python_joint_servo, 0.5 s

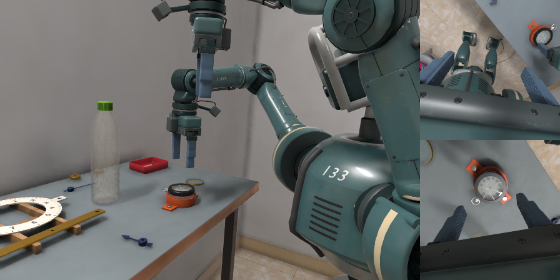R joints -19 135 36 110 -48 84 16, 379 -261 126, 0 -1 -100, -40 91 -1, 83. L joints 158 -7 -122 56 -15 106 -128, 350 -44 317, 0 0 -100, 0 -100 0, 110. Torso joints 398. Base. Camera 391 535 330, -10 -98 -18, -99 9 6
right.servo_j([-0.332, 2.358, 0.628, 1.926, -0.836, 1.465, 0.279])
right.gripper.move(0.083)
left.servo_j([2.765, -0.115, -2.138, 0.980, -0.265, 1.849, -2.228])
left.gripper.move(0.110)
torso.move(0.398)
base.move(0.000, 0.000, 0.000)

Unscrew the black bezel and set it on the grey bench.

right.servo_j([-0.340, 2.363, 0.591, 1.962, -0.850, 1.404, 1.222])
left.servo_j([2.767, -0.115, -2.137, 0.982, -0.265, 1.848, -2.228])
